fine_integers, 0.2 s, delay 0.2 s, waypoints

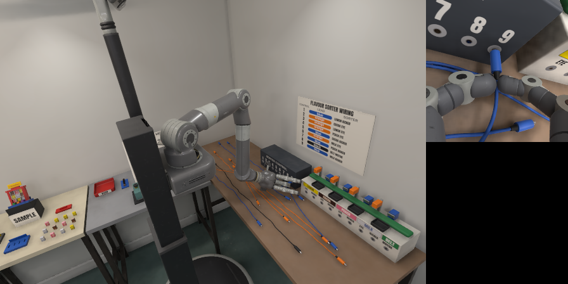R 597 -27 38, 81 -34 -47, -10 -88 47, 0, tips 0 -13 158, 30 107 170, 0 10 160, -30 106 170. Base. Camera -148 -779 882, 36 82 -45, 88 -46 -14
59729,-2650,3758,23440,1867,12521,11,0,-1307,15788,3034,10695,16983,0,1034,16011,-3034,10648,17027,0,0,0

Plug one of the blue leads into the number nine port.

61152,-2719,3829,23428,1867,12552,0,0,-717,15484,3034,9771,17537,0,86,15556,-3034,9646,17516,9,0,1
